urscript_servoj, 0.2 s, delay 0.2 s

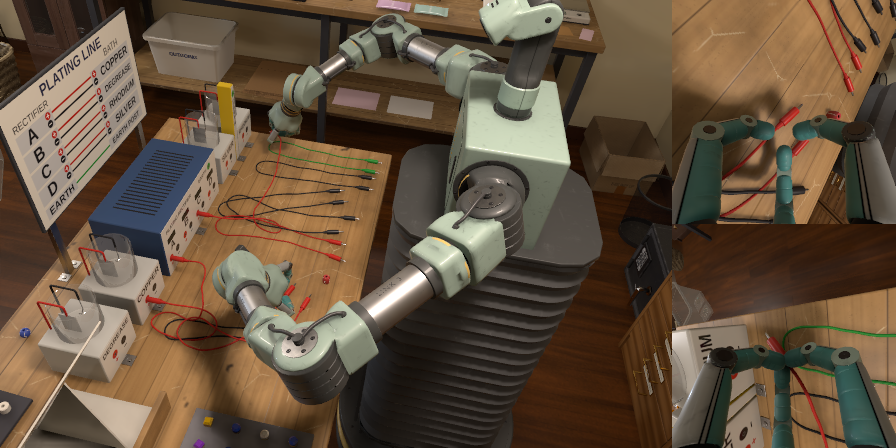R joints 85 51 -108 93 75 -81 -59, 591 -401 888, 38 -32 -87, -65 57 -50, 2, tips 0 -7 130, 9 4 132, -10 3 133. L joints 70 52 -94 103 126 -66 129, 416 159 871, -18 -56 -81, -24 -77 59, 23, tips 0 19 132, 17 -10 133, -17 -10 132. Torso joints 410. Base. Camera 194 903 1829, 11 -71 -69, -98 -20 6
servoj([1.4800, 0.8862, -1.8933, 1.6302, 1.3140, -1.4051, -1.0362]) # right
rq_move(252) # right
set_thumb([0.000, -0.007, 0.130]) # right
set_index([0.009, 0.004, 0.132]) # right
set_middle([-0.010, 0.003, 0.133]) # right
servoj([1.2301, 0.9127, -1.6433, 1.7989, 2.1976, -1.1462, 2.2492]) # left
rq_move(214) # left
set_thumb([0.000, 0.019, 0.132]) # left
set_index([0.017, -0.010, 0.133]) # left
set_middle([-0.017, -0.010, 0.132]) # left
set_torso([0.410])
set_base([0.000, 0.000, 0.0000])

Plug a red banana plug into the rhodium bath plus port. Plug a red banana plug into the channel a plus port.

servoj([1.4002, 1.0310, -1.8984, 1.7649, 0.7426, -0.9253, -1.4604]) # right
rq_move(255) # right
set_thumb([0.000, -0.003, 0.128]) # right
set_index([-0.001, 0.000, 0.125]) # right
set_middle([0.000, -0.001, 0.125]) # right
servoj([1.2371, 0.9147, -1.6435, 1.8046, 2.2014, -1.1512, 2.2564]) # left
set_thumb([0.000, 0.020, 0.133]) # left
set_index([0.018, -0.010, 0.133]) # left
set_middle([-0.017, -0.009, 0.132]) # left
set_torso([0.406])
set_base([0.000, 0.000, -0.0001])
